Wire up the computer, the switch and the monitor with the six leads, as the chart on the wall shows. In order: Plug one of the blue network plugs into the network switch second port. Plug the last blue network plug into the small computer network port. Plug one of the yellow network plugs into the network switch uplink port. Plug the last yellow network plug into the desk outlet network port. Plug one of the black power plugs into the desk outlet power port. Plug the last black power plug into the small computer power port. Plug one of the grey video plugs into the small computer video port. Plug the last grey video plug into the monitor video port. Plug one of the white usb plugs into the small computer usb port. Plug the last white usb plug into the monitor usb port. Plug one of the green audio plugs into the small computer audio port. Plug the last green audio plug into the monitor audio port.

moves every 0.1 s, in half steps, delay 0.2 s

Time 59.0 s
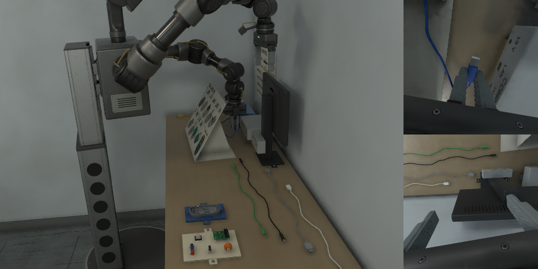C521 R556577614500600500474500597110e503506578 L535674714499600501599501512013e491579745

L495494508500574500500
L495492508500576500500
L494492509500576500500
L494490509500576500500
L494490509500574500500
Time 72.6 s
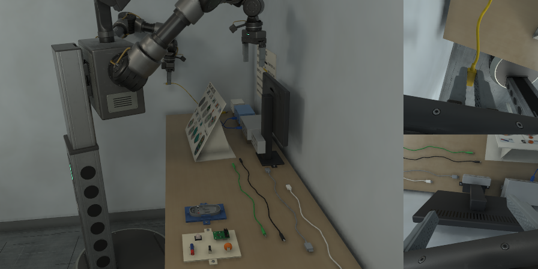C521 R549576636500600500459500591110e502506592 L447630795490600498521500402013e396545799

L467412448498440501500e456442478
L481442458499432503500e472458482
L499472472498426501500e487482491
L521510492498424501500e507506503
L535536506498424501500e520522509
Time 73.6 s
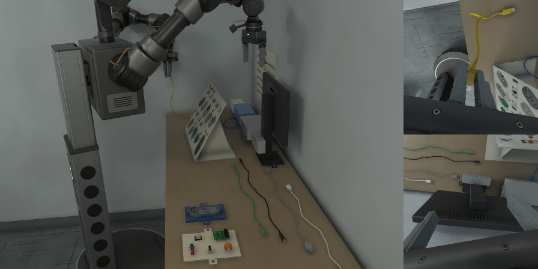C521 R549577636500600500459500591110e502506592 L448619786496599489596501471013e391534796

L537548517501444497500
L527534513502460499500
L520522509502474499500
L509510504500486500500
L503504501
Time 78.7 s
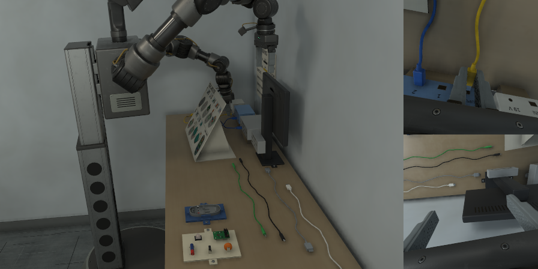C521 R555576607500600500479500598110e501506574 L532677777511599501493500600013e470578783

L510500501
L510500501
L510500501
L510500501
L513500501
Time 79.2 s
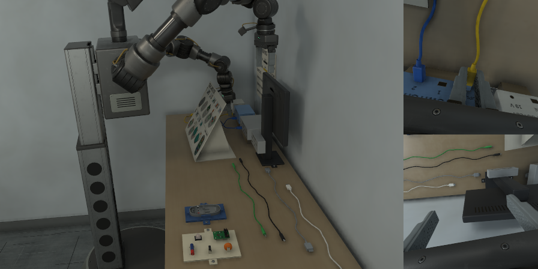C521 R555576607500600500479500598110e501506574 L533677777511599501493500600013e472578781

L515500502501500497500
L517500501
L517500501
L520500502
L523500502
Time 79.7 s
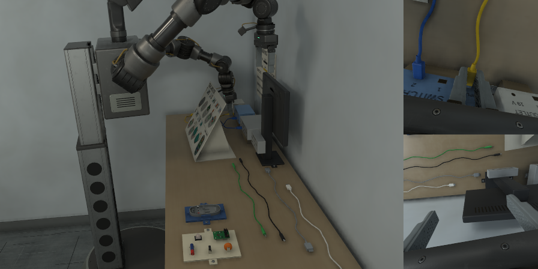C521 R555576607500600500479500598110e501506574 L535677778511599501493500600013e473579780

L525500503
L523500502
L527500502
L531500504
L506504501500500500500
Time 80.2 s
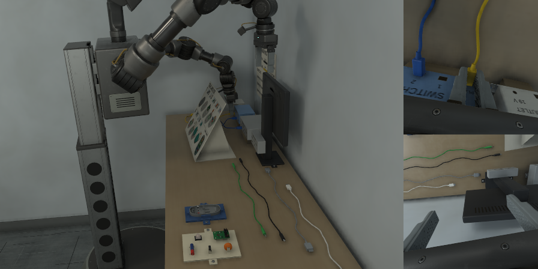C521 R555576607500600500479500598110e501506574 L536677778509600501493500600013e475580777

L506502501501500497500
hold
hold
R501500502 L507502500
L507502500501500497500
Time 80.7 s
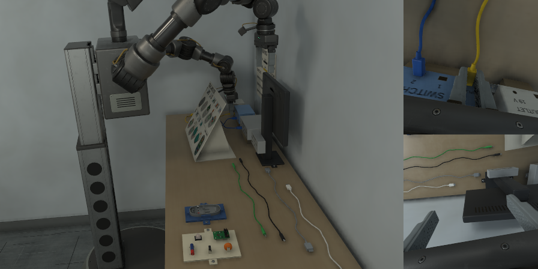C521 R555576607500600500479500598110e501506574 L536677778509600501493500600013e475579778

R504502502 L503502501500500500500
hold
hold
hold
hold
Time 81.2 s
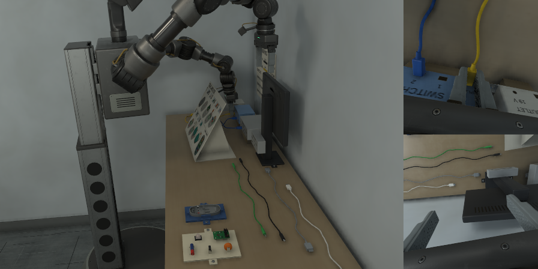C521 R555576607500600500479500598110e501506574 L536677778509600501493500600013e475579778

L500500500
hold
hold
hold
L500500500500500500510
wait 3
L500492500
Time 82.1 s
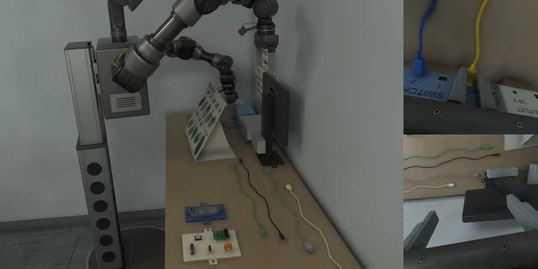C521 R555576607500600500479500598110e501506574 L536677778509600501493500600017e475579778

L500474500501500494500
L500456500
L498450501
L497458499
L497476499
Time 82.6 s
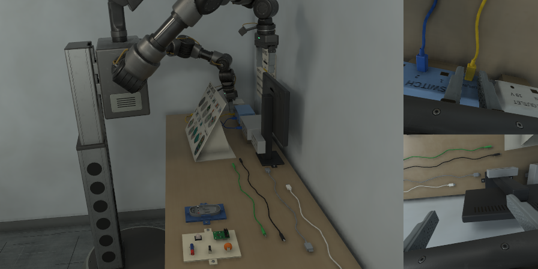C521 R556577607500600500479500598110e501506574 L536672778512599501493500600023e473577781

hold
hold
hold
hold
B496500508
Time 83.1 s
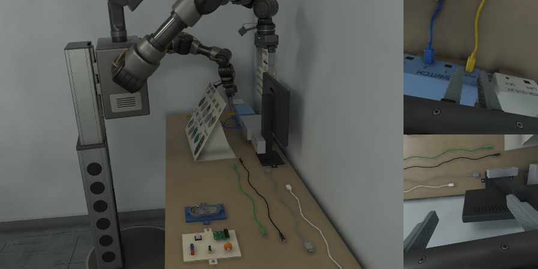C521 R556576607500600500479500598110e501506574 L536667778512599501493500600023e472573782

B489500524
R497498502 L497500502 B482499542
L492498505 B477499553
R493494507 B475499556
R497498502 B478499549
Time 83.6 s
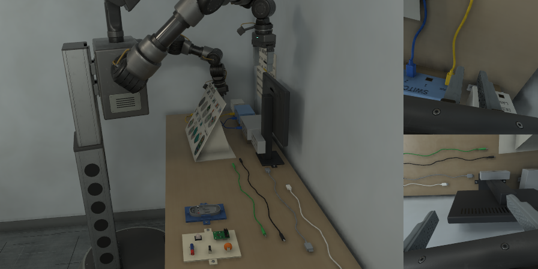C521 R554577619500600500470500595110e501506580 L520667787511599502484499599023e459573785

B485499535
B493500514
R510506494 L510502496
L508502497
L502500499
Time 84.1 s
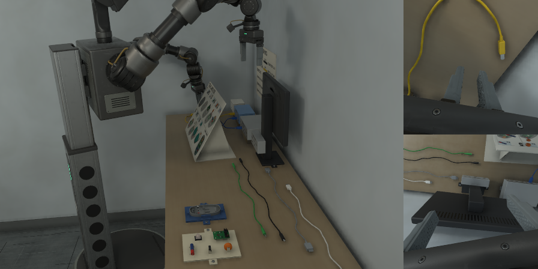C521 R547576637500600500458501591110e501506593 L492667799512599503472500596023e428573790

hold
hold
hold
hold
hold
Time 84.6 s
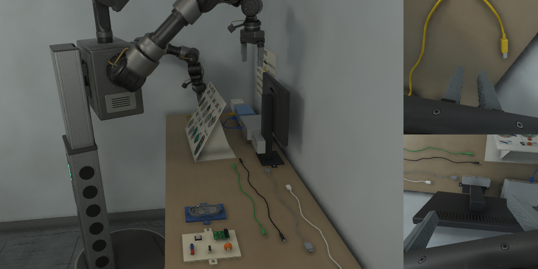C521 R547576636500600500459500591110e501506592 L493667799511599504472500596023e429573789

hold
R497498499
L497500502500498500500
R500500500 L485498507504492500500
L467498516509482499500
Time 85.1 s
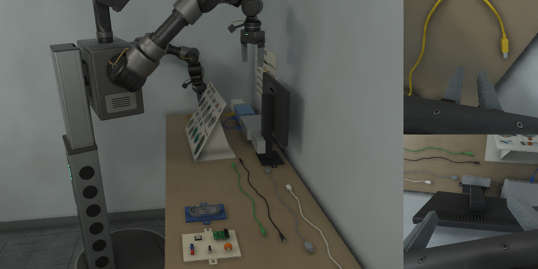C521 R547576636500600500459500591110e501506592 L493667799511599504472500596023e429573789

L444496528515470498500
L430494535519462497500
L433494533519466497500
L451496524515474498500
L475498513509486499500
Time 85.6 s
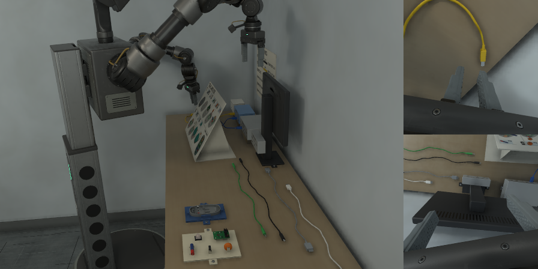C521 R548577636500600500459500591110e501506593 L483666804511598515455492589023e420573794

hold
L500500500
hold
hold
L499522503496494490500
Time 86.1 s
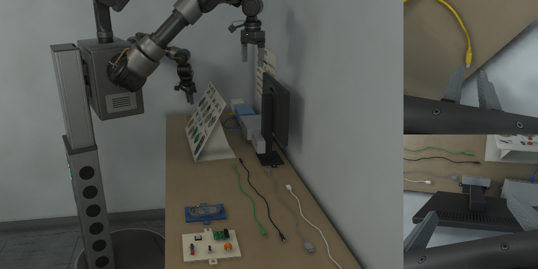C521 R548577636500600500459500591110e501506593 L477666807510597523444486582023e415573796

L502544506493486481500
L500564512493482478500e464538511
L505568516495482477500e471540506
L507566515498488485500
L510556512499496491500
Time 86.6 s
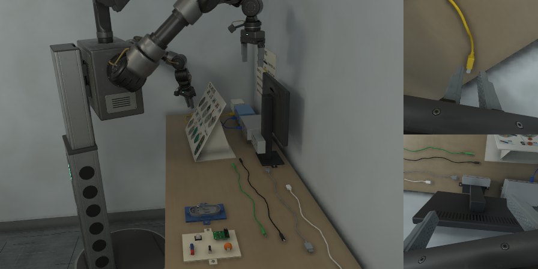C521 R547577636500600500459500591110e501506593 L477673808517596521437494578023e411578798

L511540507
L506528506
hold
L500504500
L500500500
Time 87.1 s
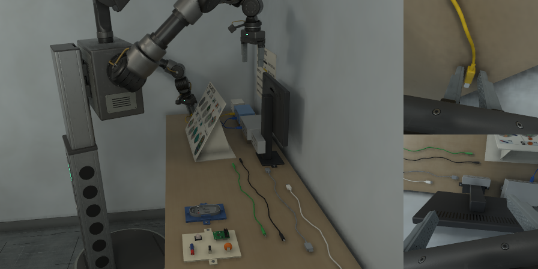C521 R548577636500600500459500591110e501506592 L479686811523595520434500575023e411586797

L500500500500500500477
hold
hold
hold
hold
hold
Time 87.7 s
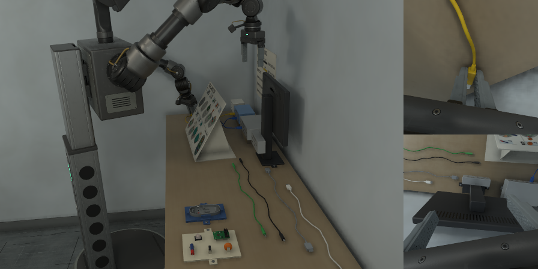C521 R547577636500600500459500591110e501506593 L479686811523595520434500575011e411586797

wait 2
L512484493500504500500
L524472485500510500500
L541468474500522500500
L551474468500530500500
L552484470500532500500
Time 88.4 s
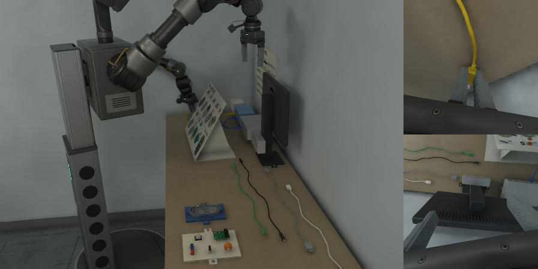C521 R547576636500600500459500591110e501506593 L482683809524595519437500578011e412585797

L543490475500530500500e535490488
L525496487500518500500
L510498494500508500515
hold
hold
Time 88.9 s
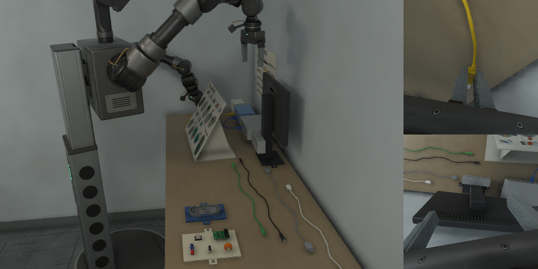C521 R548577636500600500459500591110e501506592 L492680803528595514456500590011e419582794

hold
hold
hold
L497486499499500506500
L494468499493500511500
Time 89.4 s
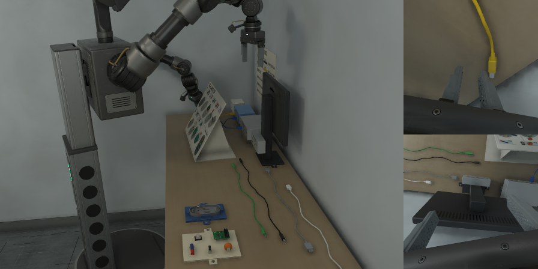C521 R547577636500600500459500591110e501506592 L492680803528595513456500590026e419582794

L495448496490500518497
L491442494488500522500
L494446494489500521500
L493460497492500517500
L496478498
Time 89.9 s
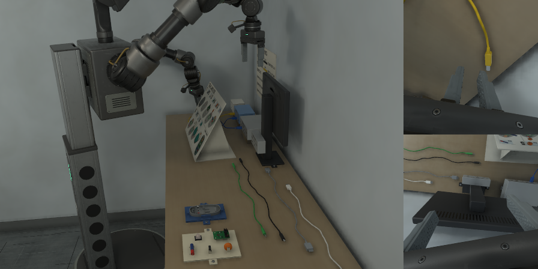C521 R547576636500600500459500591110e501506592 L490670803516599507456500590023e423577792

hold
hold
hold
hold
L497512507510490505500
L495524515521480511496
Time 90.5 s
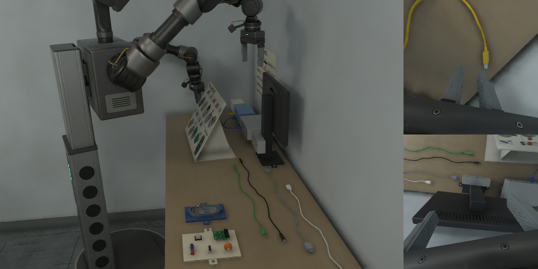C521 R547576636500600500459500591110e501506592 L490666802510599505456500590023e427573790

L493540523531468516500
L490546530538464519495
L490550525534466521500
L493546519527474516500
L495544510515486509500
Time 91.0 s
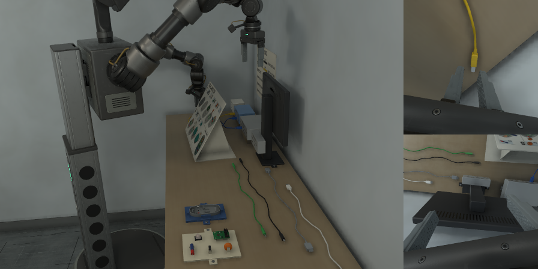C521 R547576636500600500459500591110e501506592 L488674807496596527439476576023e436578784

L496538505
L498528501
L500518500500500500500
L500510500
hold
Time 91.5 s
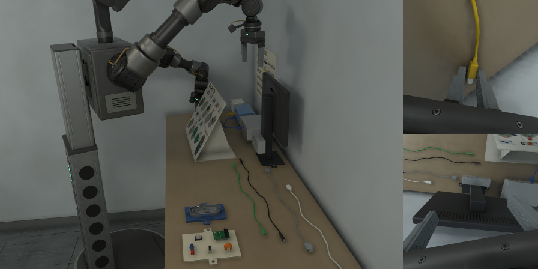C521 R547576636500600500459500591110e501506592 L487683809487593535434466567018e445588774

hold
L500502500500500500500
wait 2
L497502502
L494502506
L491502508
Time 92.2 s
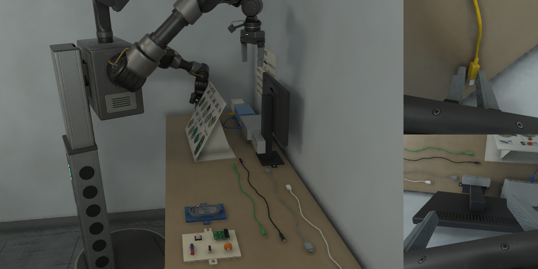C521 R547576636500600500459500591110e501506592 L487684809487593535434465567018e446589774

L493504507
L493506507e498494504
Le501498502
hold
L498502501
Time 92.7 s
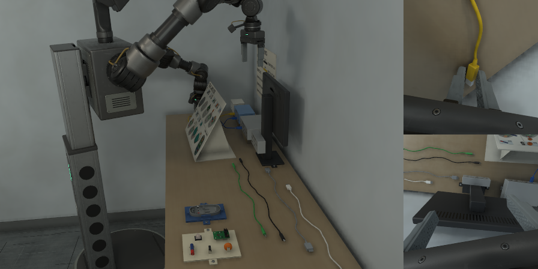C521 R547576636500600500459500591110e501506592 L486684811487593535434465567018e445588775

L498500501
hold
L500500500500500500497
L500500500500500500496
L500500500500500500509
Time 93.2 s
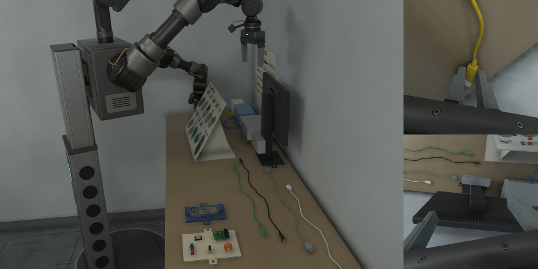C521 R547576636500600500459500591110e501506593 L485685811487593535435466567018e444588775

hold
L500500500500500500497
L500500500
hold
hold
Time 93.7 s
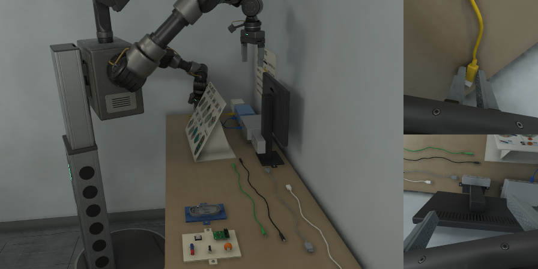C521 R547576636500600500459500591110e501506593 L485685811487593535435465567017e444588775

hold
hold
L504500488493500488496
L509498477483500477509
L511500469475502461509
L511500472473502453500
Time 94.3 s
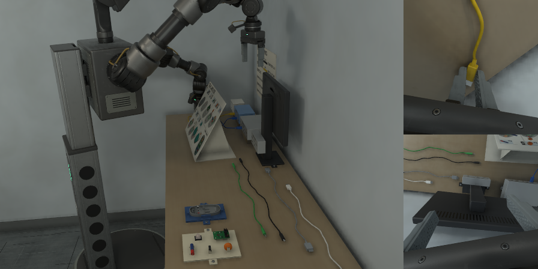C521 R548577636500600500459500591110e501506593 L486685810491594532433470568015e443588776

L507502481479502463500
L505504492487502480500
L503508498
L500510500499500498500
L500506500500500500497
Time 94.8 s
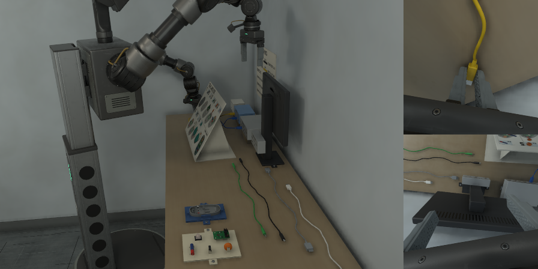C521 R547576637500600500459500591110e501506593 L488685805516597517430499572014e424586791

L498502501500500500496
L498502501500500500509
hold
hold
hold
hold
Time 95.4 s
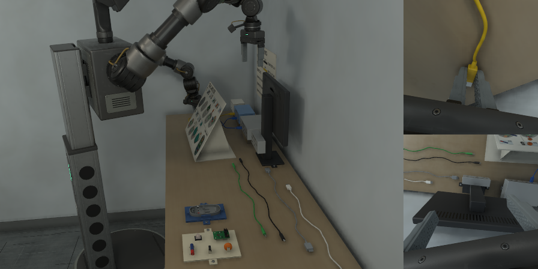C521 R547576636500600500459500591110e501506592 L488686805516597516430500572014e424587791

L498502501500500500490
hold
hold
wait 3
L491488501500506500500
L484472501500512500500e479474516
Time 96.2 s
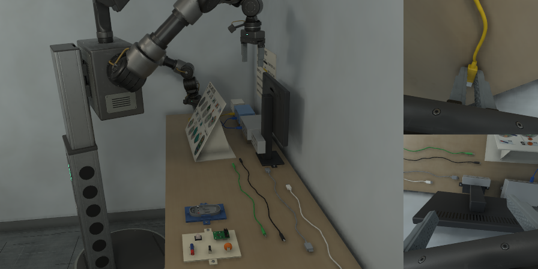C521 R547576636500600500459500591110e501506593 L488686805517597516430500572013e424587791

L478450502500520500500e464454522
L469436500500528500500
L467430500500530500500
L468436501500528500500
L475450502498522501500
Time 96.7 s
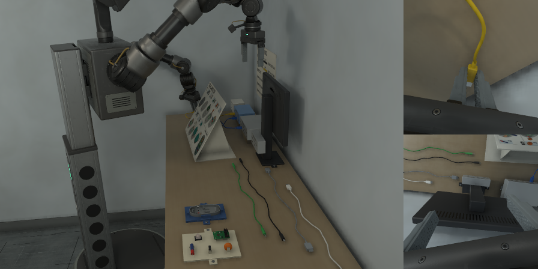C521 R548576636500600500459500591110e501506593 L484678805519597515440500580013e417580795

L482464502498518501500
L491480501
hold
hold
L502500499
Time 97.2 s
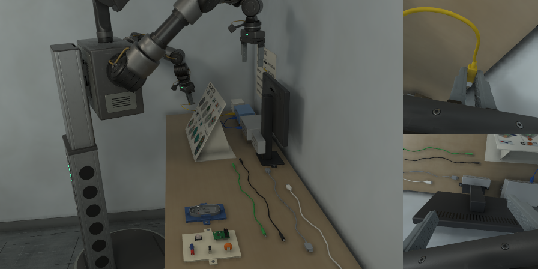C521 R547576636500600500459500591110e501506592 L478667806521597511455500589013e408573799

hold
B504500495
B517500482
R503502498 B532499464
L512504500 B543498451
L515506498 B545498450
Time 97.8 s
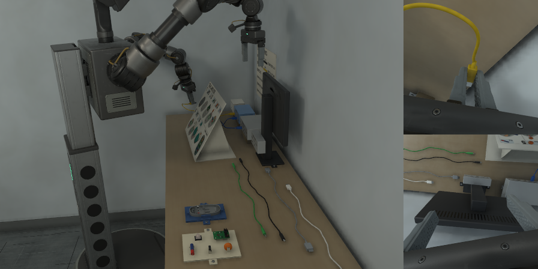C521 R548576634501600500460500592110e503506592 L482666805522597510457500590013e413573800

B538498459
B522499475
L484492501
R471486499
R471488499
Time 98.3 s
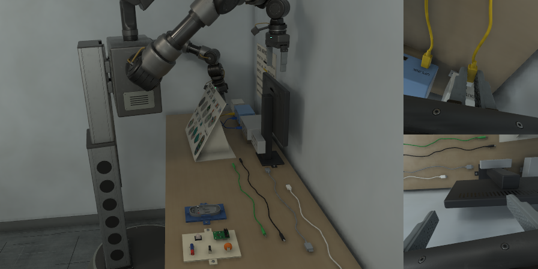C521 R569578617499600500475500597110e512506581 L528668795521598507471499596013e456573801

hold
hold
L517512501
hold
hold
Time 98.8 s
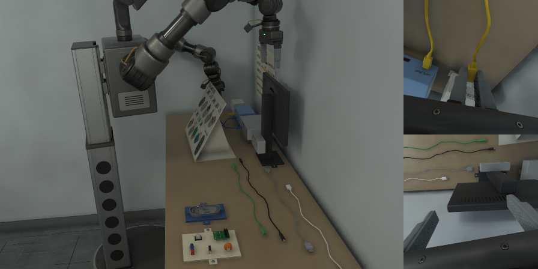C521 R563575616501600500475500597110e512506581 L523665796523597507471500596013e455573801

L490492499
hold
hold
hold
hold
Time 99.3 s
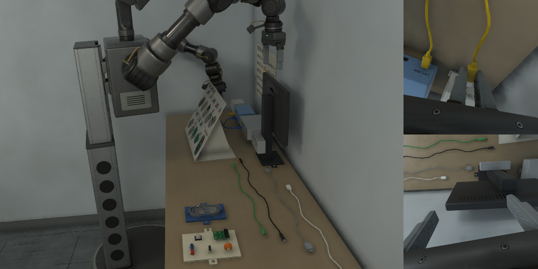C521 R564576617500600500475500597110e512506582 L524666796523597507471500596013e455573801

hold
hold
L502506515501508497500
L510514531501516497500
L512518549501524497500
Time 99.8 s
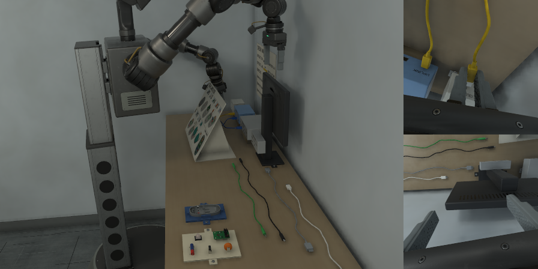C521 R565577617500600500475500597110e512506582 L525666796522597507471500596013e455573801

L511516552501528497500
L509520544502524499500
L512526530500516500500
L518532514
L519534507500502500500
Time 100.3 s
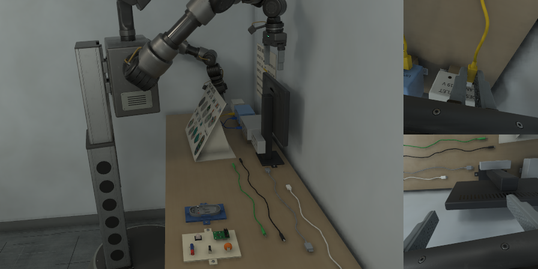C521 R565577617500600500475500597110e512506582 L528670806525597503489500599013e455575801

L515522502
hold
hold
hold
hold
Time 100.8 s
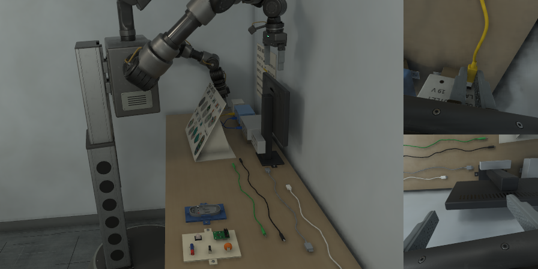C521 R565577617500600500475500597110e512506582 L531677808525597502492500600013e460580798

hold
L503498501
L504498502
L507498500
L510500501
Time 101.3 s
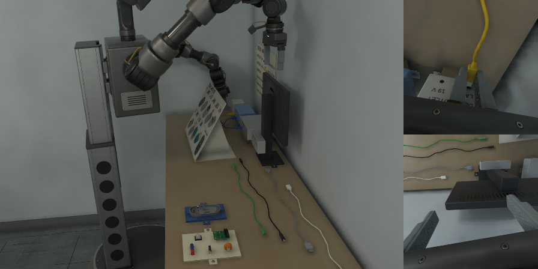C521 R565577617500600500475500597110e512506582 L531676808525597502492500600013e460579798

L510500501
L510500501
L512498500
L514498500
L517498501
